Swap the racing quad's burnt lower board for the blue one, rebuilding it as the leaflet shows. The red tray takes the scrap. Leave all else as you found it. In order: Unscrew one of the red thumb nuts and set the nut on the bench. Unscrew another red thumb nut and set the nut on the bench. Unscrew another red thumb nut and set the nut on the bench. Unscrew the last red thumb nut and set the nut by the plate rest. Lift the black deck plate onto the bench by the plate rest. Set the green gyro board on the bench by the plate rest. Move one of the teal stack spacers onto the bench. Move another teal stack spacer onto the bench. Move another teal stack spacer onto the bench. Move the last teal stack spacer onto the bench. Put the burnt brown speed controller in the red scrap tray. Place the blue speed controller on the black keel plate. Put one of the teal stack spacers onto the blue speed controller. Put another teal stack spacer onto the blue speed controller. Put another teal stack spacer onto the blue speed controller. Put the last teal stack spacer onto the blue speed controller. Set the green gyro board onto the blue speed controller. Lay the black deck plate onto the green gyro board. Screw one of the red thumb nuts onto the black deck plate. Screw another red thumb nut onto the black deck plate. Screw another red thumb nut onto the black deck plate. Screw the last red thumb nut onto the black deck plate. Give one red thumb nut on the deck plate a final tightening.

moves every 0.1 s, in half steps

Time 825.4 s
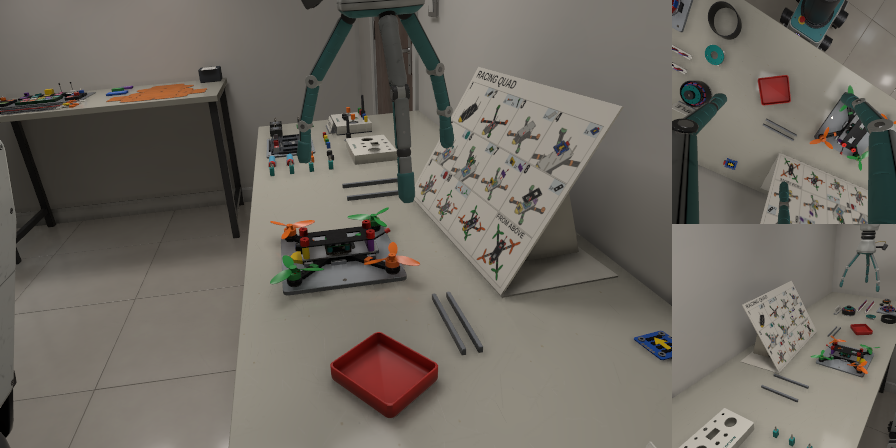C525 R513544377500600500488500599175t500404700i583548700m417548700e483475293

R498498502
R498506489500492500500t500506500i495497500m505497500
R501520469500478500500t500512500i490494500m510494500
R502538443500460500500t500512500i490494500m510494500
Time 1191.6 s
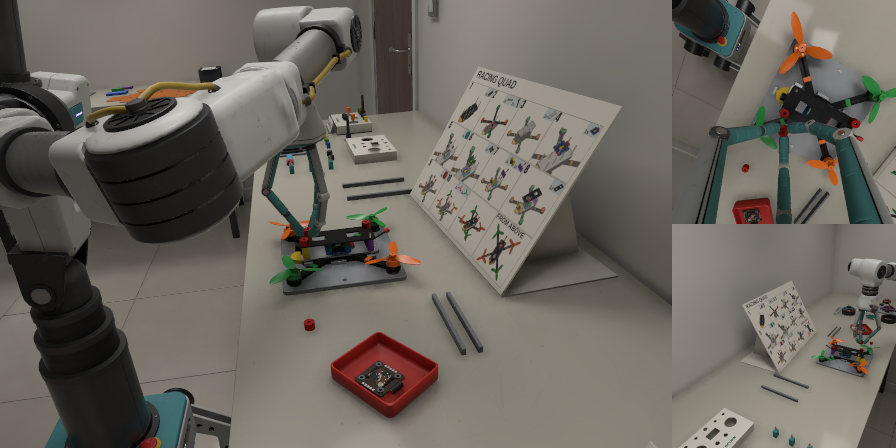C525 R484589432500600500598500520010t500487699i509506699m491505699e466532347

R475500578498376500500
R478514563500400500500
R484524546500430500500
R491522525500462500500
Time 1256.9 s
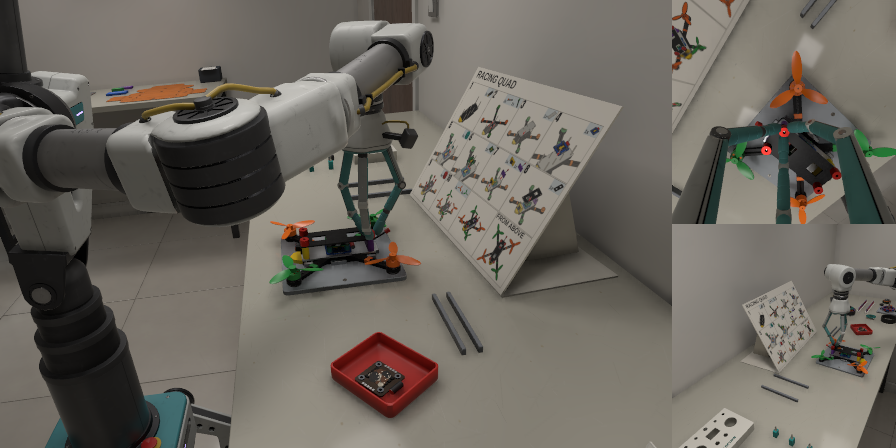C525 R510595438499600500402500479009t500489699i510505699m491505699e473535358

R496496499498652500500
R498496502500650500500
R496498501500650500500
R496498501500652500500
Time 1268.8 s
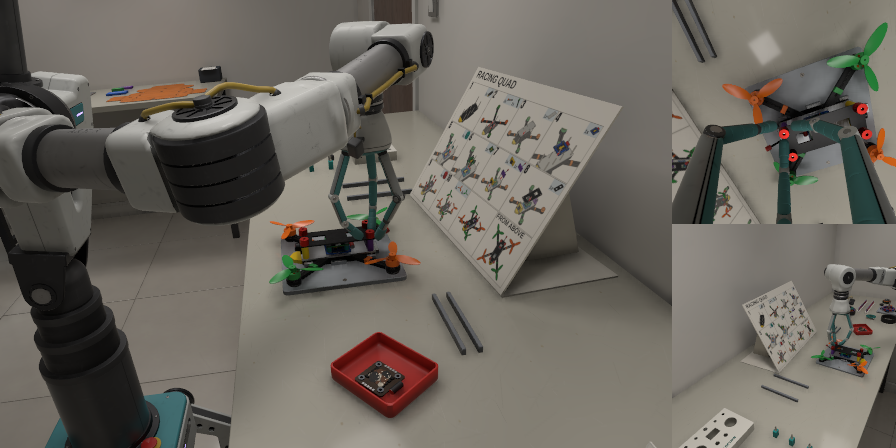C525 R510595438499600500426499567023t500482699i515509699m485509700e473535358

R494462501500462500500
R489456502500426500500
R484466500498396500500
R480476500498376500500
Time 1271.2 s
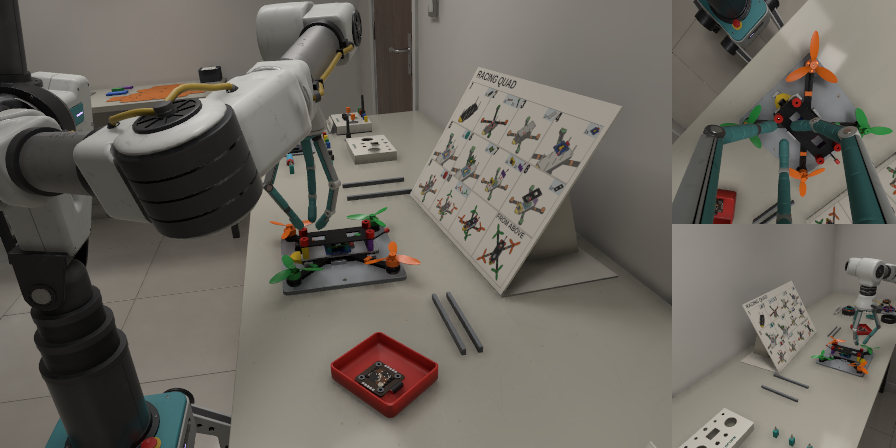C525 R485588435501600500587499549023t500482699i515509699m485509700e469533350

R472514498498416502500
R480512500498450500500
R489506502498476500500
R493502503500492500500
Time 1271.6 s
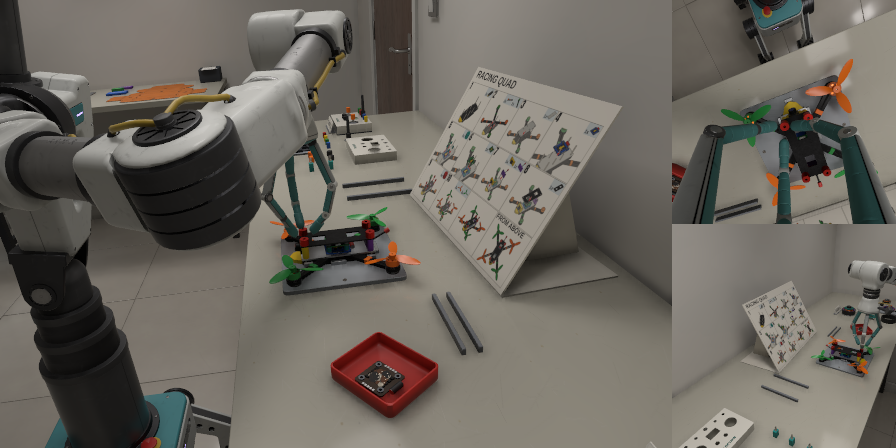C525 R482590435501600500569500572023t500482699i515509699m485509700e468536349

hold
R498498502
hold
R500504502500496500500
R499516504500486500500
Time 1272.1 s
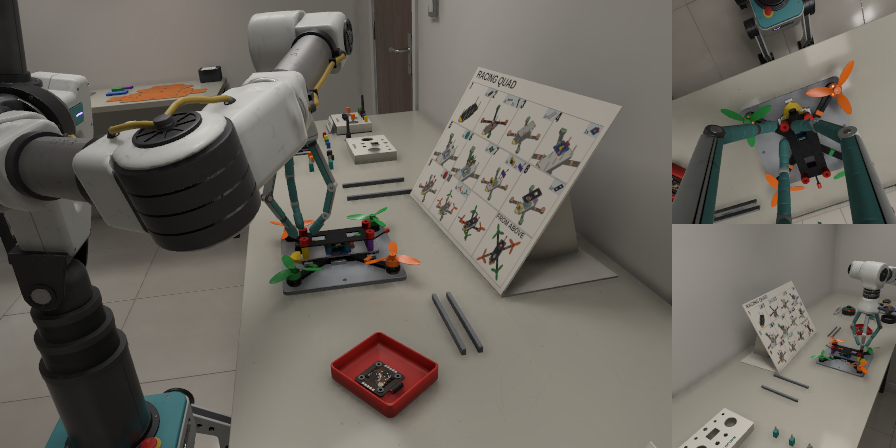C525 R482590435500600500568500573023t500482699i515509699m485509700e468536349

R499526504500482502500e497510495
R498526502
R498520502
hold
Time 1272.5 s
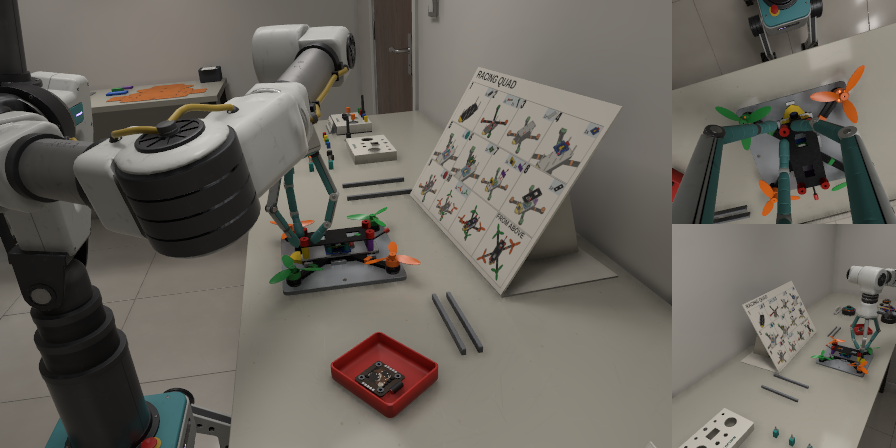C525 R482595435499600500562500578023t500482699i515509699m485509700e468537349

hold
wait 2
Rt500504500i496498500m505497499
hold
Rt500504500i496498500m505497500
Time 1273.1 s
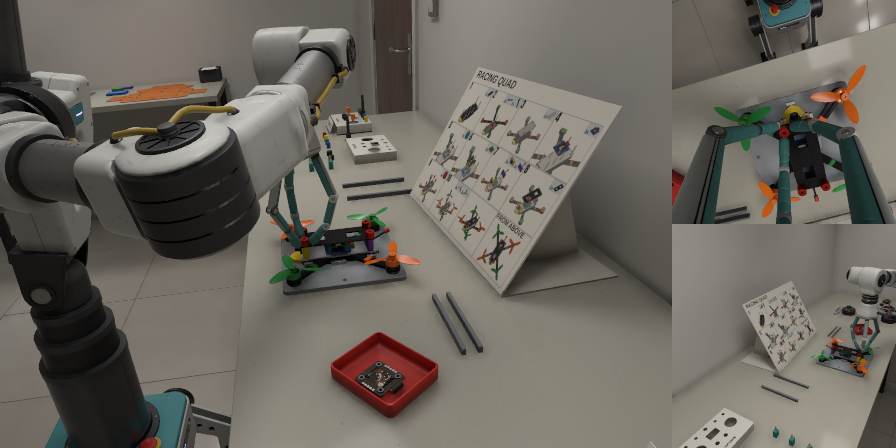C525 R482595435499600500562500578016t500485699i512507699m488507699e468538349

Rt500504500i496497500m504498500
Rt500504500i496497500m499500500
Rt500504501i500499500
Rt500502499i496498498m505497498
Rt500505498i490494496m511494497
Ri491495496m510494497
Rt500506498i490494496
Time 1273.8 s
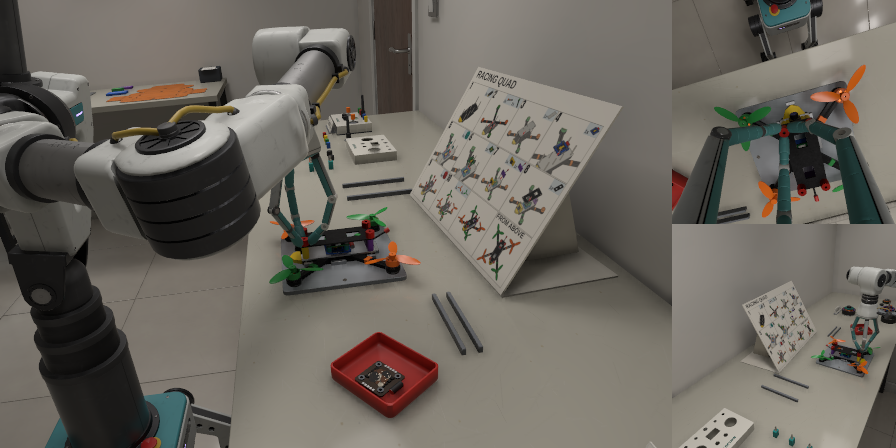C525 R482595435499600500562500578010t500489699i510506699m490506700e468538349

R498498502500526500500t500507497i488494496m511494496
R498498502500572500500t500508496i488494495m512493495
R498498502500616500500t500508497i487494495
R498498502500638500500i487493495m512492495
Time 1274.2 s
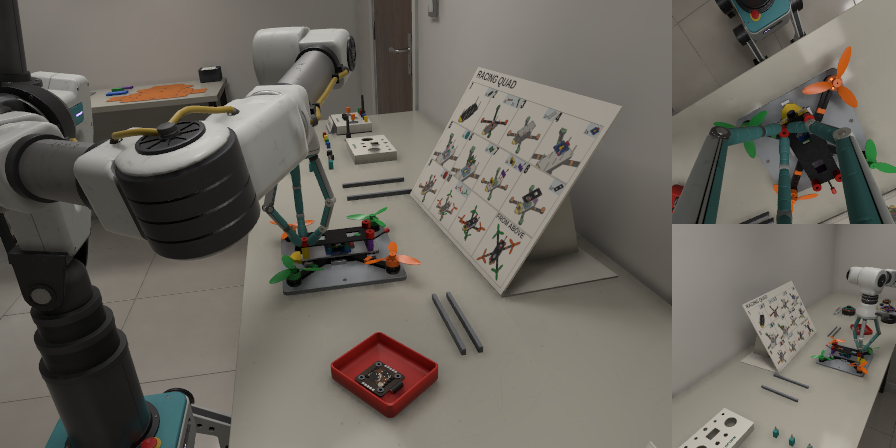C525 R482595435499600500584500554010t500489698i510505699m490506699e468538349

R498498502500646500500i486493495m513491495e497492497
R498498502500648500500t500510497i484492494m514490494
R498498502500648500500t500511496i483491493m516489493
R498498502500648500500
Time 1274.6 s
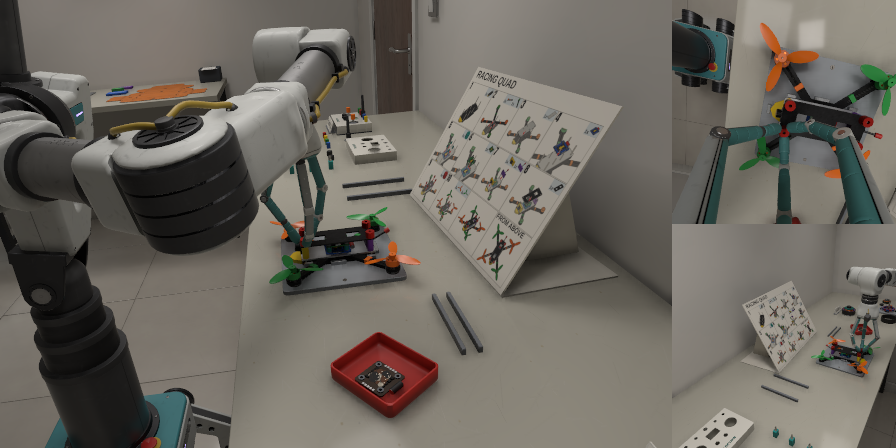C525 R482595435499600500596501471009t500489698i510505699m490506699e468536349

R498498502500648500500e497492497
R498498502500648500500
R498498502500648500500
R498498502500648500500
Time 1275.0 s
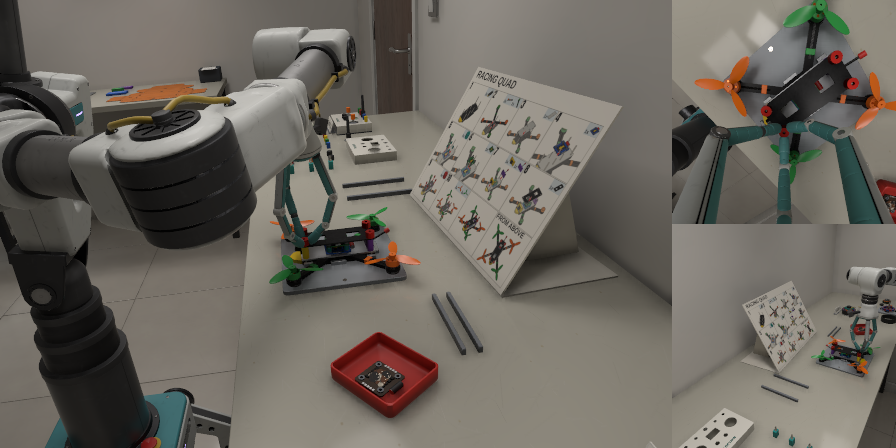C525 R482595435500600500539500408009t500489698i510505699m491506699e468535348

R498498502500622500500
R498498502500576500500
hold
R498498502498510500500
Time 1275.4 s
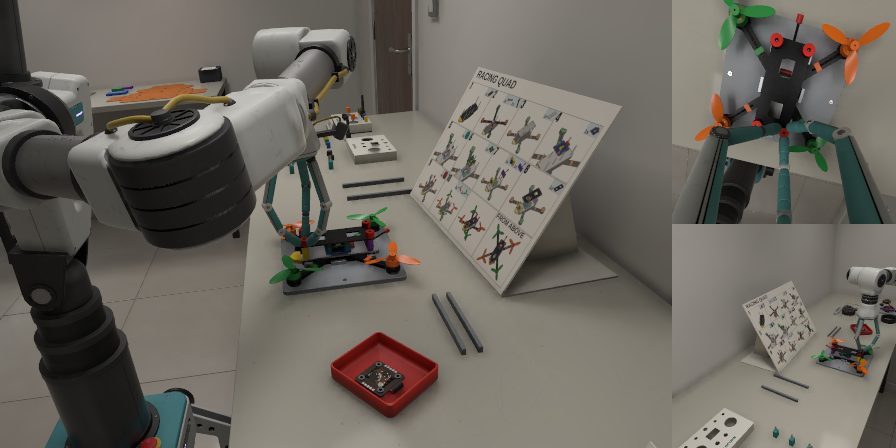C525 R482595435500600500486500401009t500489698i510505699m490506699e468535348

hold
hold
hold
R498498502500522500500e495494493
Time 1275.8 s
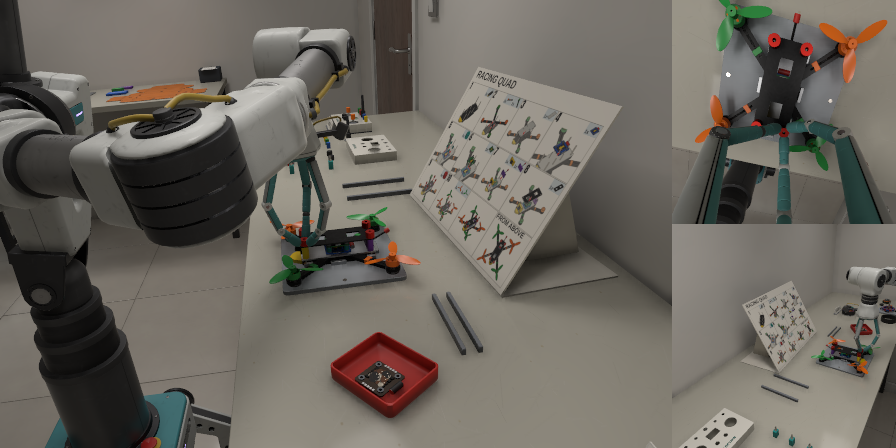C525 R482595435500600500485500401009t500489698i510505699m490506699e468535349

R498498502500546500500
R498498502500564500500
R496498501500570498500i483493493m515489493
R498498502500570498500
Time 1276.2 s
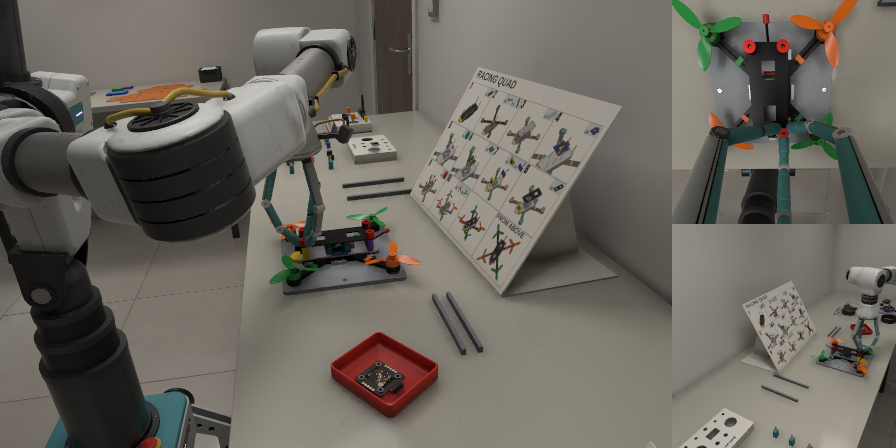C525 R482595435500600500455500411009t500489698i510505699m490506699e468534349

R498498502500570500500
R498498502500570500500
R498498502500572500500
R498496502500572500500e495494493
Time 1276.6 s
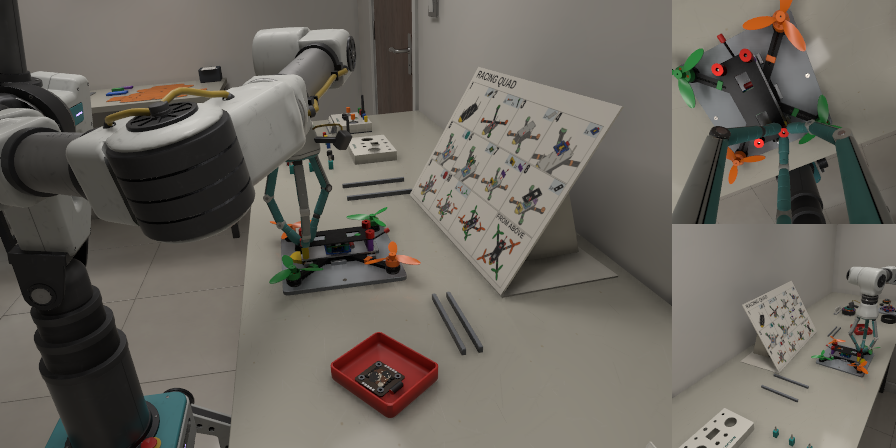C525 R482595435500600500423500436009t500489698i509505699m491506699e467534348

R498498502500572500500t501510497i487493495m512490495
R498498502500570500500t501507498i489494496m509491496
R498498502500570500500t501508498
R498498502500570500500i488496496
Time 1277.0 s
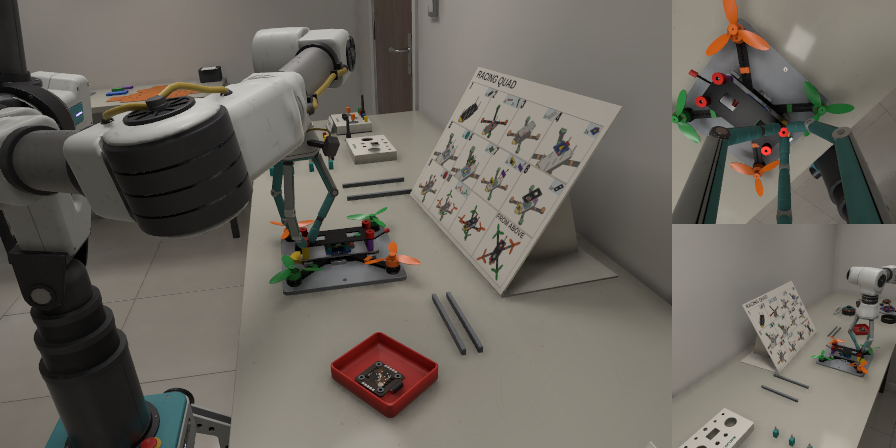C525 R482595435500600500404500473010t500488699i511504699m491506699e467532348

R498498502500568500500t501509497m509490496
R498498502500556500500
R498498502500540500500
R498498502500530500500t501509497i485497495
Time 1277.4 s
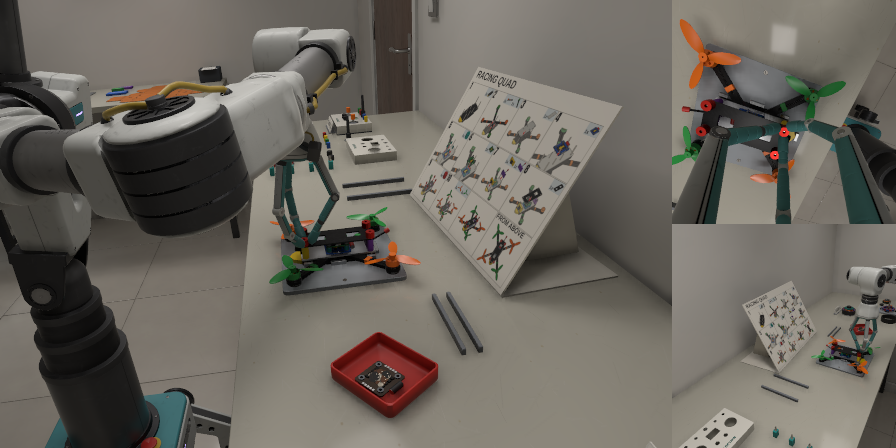C525 R482595435500600500400500508010t500489699i511504699m490504699e467532348

R498498502500496500500t501510497m511492496
Rt501510497
Rt501509497i484496495m511492495
Rt501509497
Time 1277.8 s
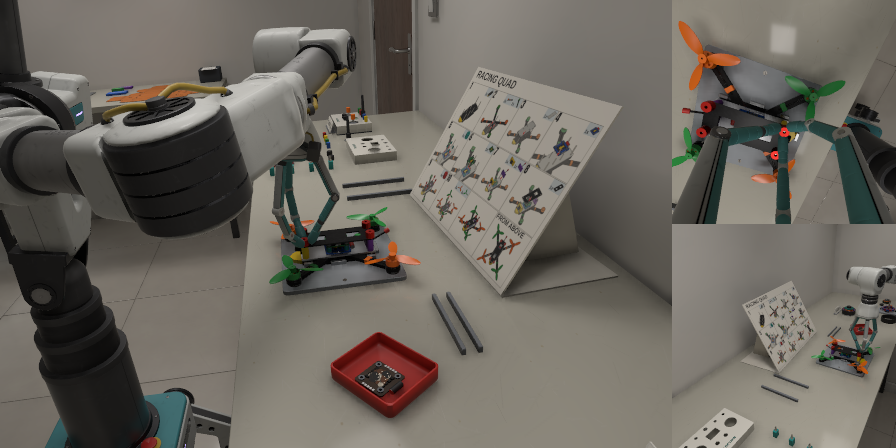C525 R482595435499600500400499506009t500489699i511504699m490504699e467533348

hold
Rt501507498i488496496m509495497
Rt500502499i496499499m503498499
Rt500499500i501500500m499500500
Rt500499500i501501500m499500500
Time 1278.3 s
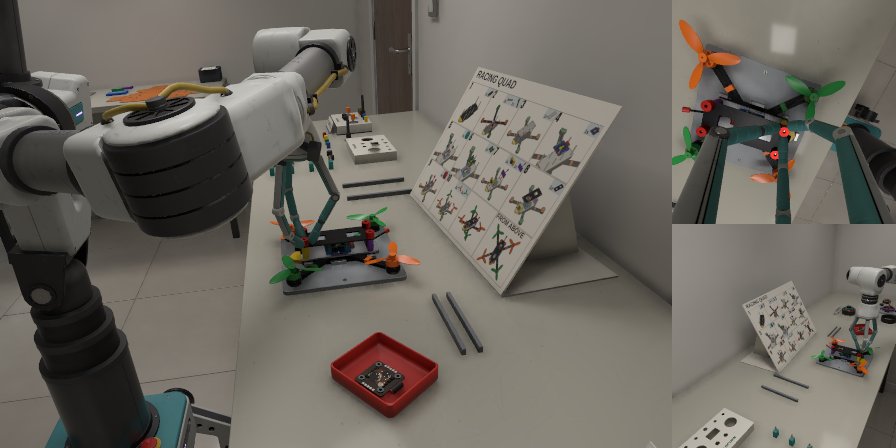C525 R482595435499600500400499506012t500487699i512505700m489504700e467533348

Rt500498500i501501500m498501500
Rt500498500i502502500m498501500
Rt500495500i504503500m495503500
Rt500496500i503503500m496503500
Rm498503500
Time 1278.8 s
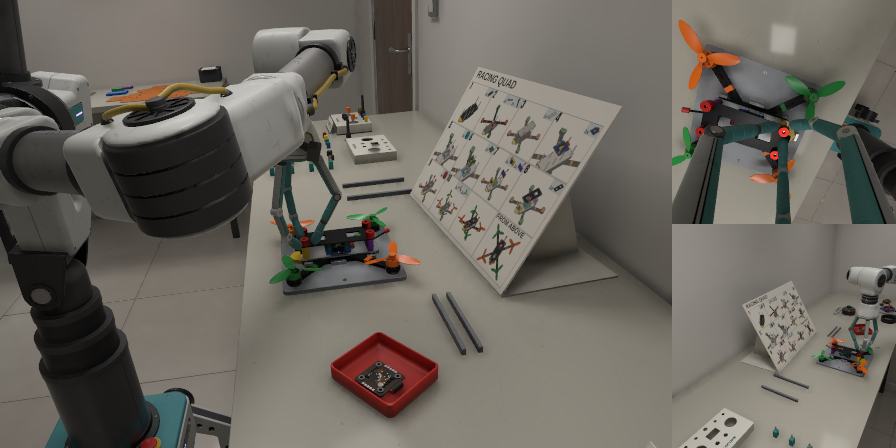C525 R482595435499600500400499506023t500482699i516508700m484508700e467533348

hold
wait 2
R498472502500494500500t500494501i504504500m495503500
R499444504500482500500t500489501i509506500m490506500
R504414509500450500500t500484501i513508500m486508500
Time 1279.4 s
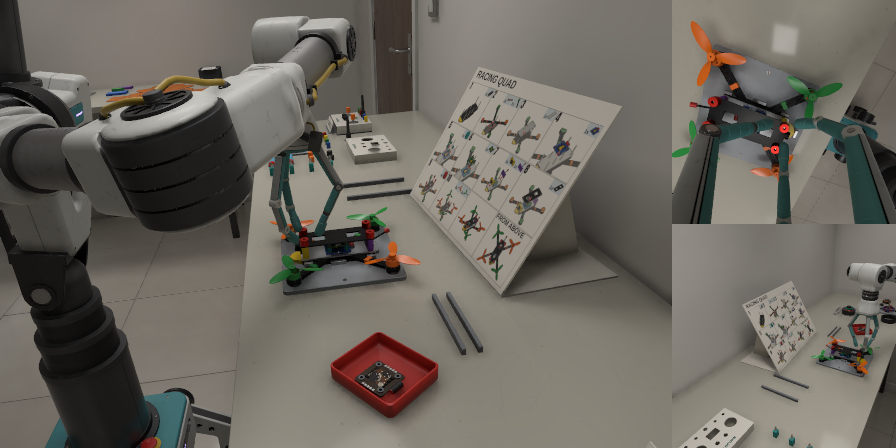C525 R482590435499600501400499500040t500473700i522513700m477513700e467531348

R509398516498416500500t500484500i515509500m485509500
R516388522498392498500t500483500i515509500m485509500e509442533
R521386527498384498500i511506500e505426534
R519396525498392498500m494504500e498418530
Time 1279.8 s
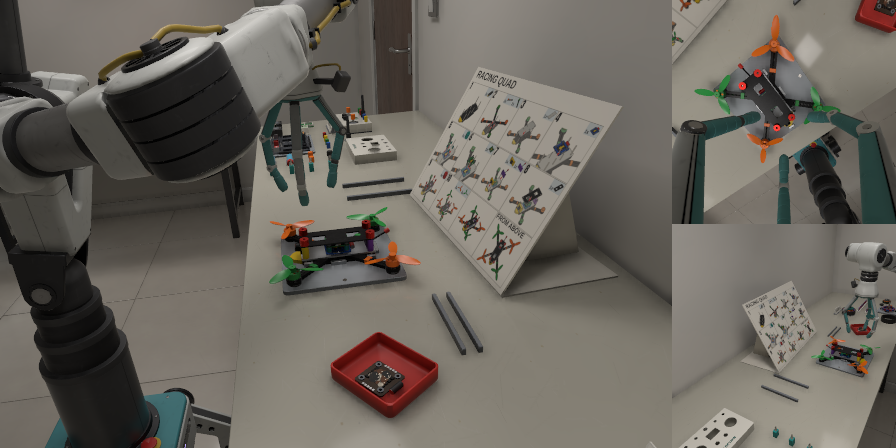C525 R485572438500600500418500443078t500454700i539523700m461523700e469522354

R516414522500410500500e497438524
R511446515500442500500e497464514
R505472507500470500500
hold
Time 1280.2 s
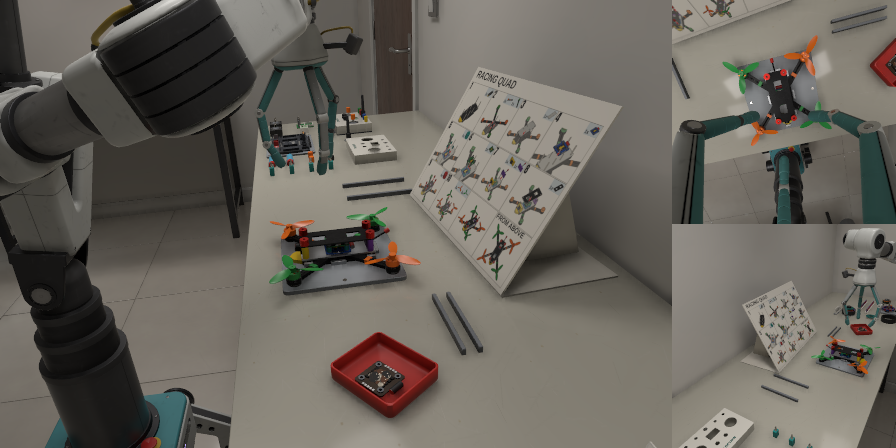C525 R488563440500600500441500419080t500454700i540523700m460524700e469513357

hold
hold
hold
hold
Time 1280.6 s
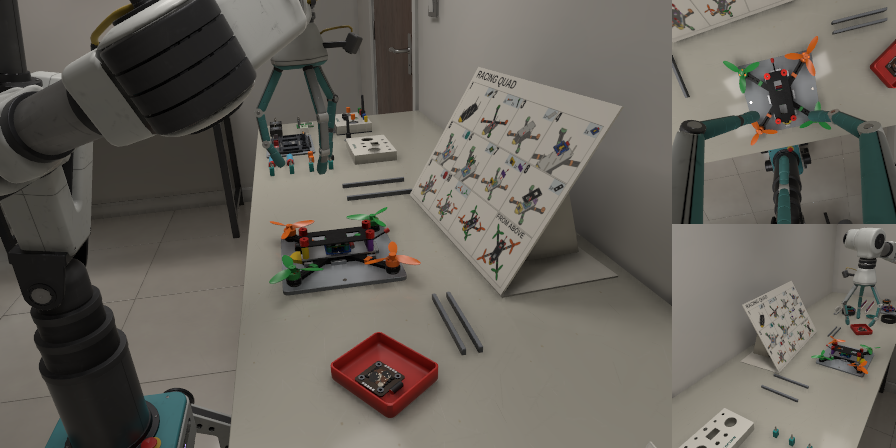C525 R487563440500600500442500419080t500454700i540523700m460524700e468513357

hold
hold
hold
hold
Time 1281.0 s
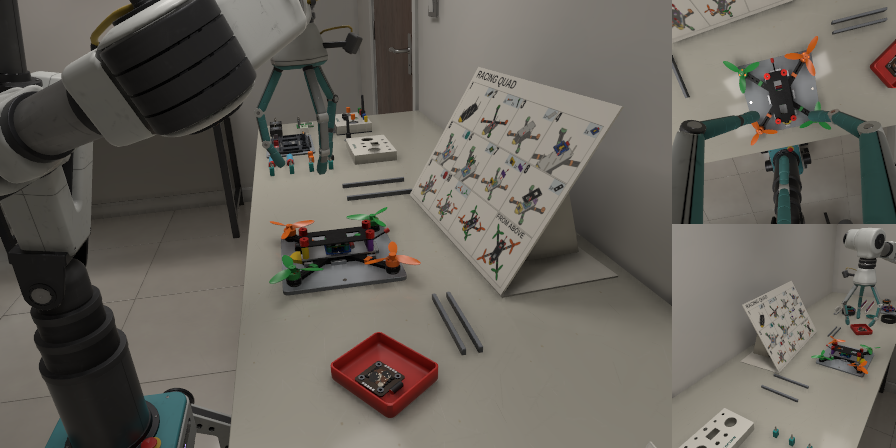C525 R487563440500600500442500419080t500454700i540523700m460524700e468513357

hold
hold
R497498503
hold
hold
hold
hold
R498498502
done
